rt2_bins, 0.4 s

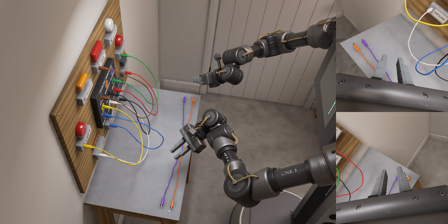R 579 -297 1026, 68 -37 -63, -64 -72 -27, 23. L 611 109 1003, 63 44 -64, 61 -79 5, 23. Base. Camera 507 859 2198, 11 -62 -78, -98 -19 1

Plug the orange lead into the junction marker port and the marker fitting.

0 130 136 65 103 150 79 202 112 179 78 128 130 172 201 128 128 128
